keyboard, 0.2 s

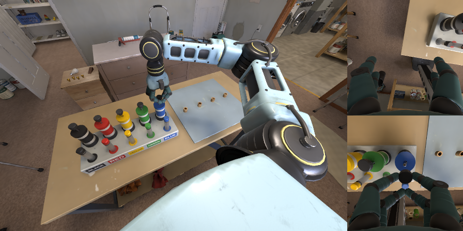R -59 365 379, 2 100 0, 90 -2 43, 21, tips 18 -18 130, 19 20 131, -19 6 126, -19 -6 126. L -519 270 32, 0 100 0, 81 0 58, 112, tips 19 66 131, 19 -66 131, -19 -66 131, -19 66 131. Base. Head -35 52. Camera 593, 0 79 62, 100 0 0

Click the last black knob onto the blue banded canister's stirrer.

R> x15 thumb 0 -2 2 index 0 2 1 middle 0 2 2 ring 0 -2 2
